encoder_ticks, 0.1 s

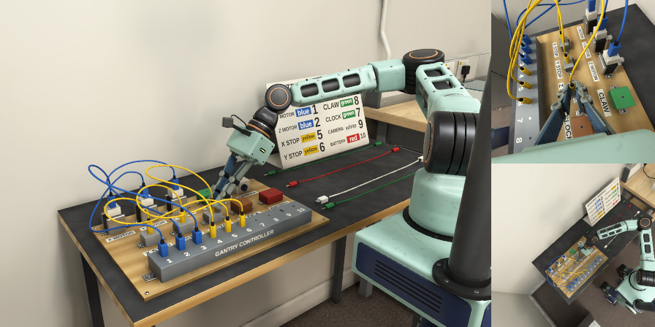R joints 51 79 82 114 -58 45 -42, 470 213 63, 0 64 -77, 100 2 2, 13. Torso joints 307. Base. Camera -309 676 514, 76 -53 -37, -58 -82 -1
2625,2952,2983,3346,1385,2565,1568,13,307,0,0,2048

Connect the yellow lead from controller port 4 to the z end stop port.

2619,2941,2983,3346,1386,2569,1578,23,306,0,0,2048
